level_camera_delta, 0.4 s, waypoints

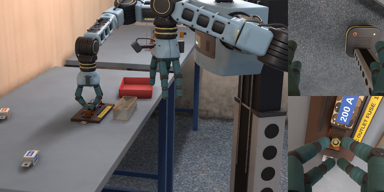R -200 560 1675, 0 100 0, 100 0 7, 14, tips 19 -16 130, 19 15 131, -19 9 128, -19 -9 128. L 57 360 1232, 0 100 0, -24 0 97, 112, tips 19 66 131, 19 -66 131, -19 -66 131, -19 66 131. Base. Camera 1466, 0 30 95, 100 0 0

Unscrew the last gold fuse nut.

R482500508500631500499t500500501i500500500m500505502r500494502 L501500500500500500500 B500500500
